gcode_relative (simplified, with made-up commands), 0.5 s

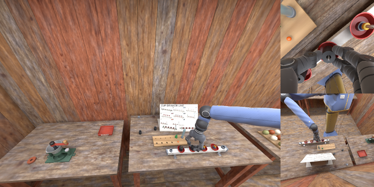R 500 -571 99, -4 1 -100, -80 -60 2, 20, tips 0 -21 177, 15 20 178, -15 21 178. Base. Camera 143 -31 885, 85 -20 -50, -23 -97 -1

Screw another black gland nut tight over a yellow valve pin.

G91 G1 X-0.1 Y-2.8 Z-0.5 A-0.6 B-0.3 C-52.3 S4.6
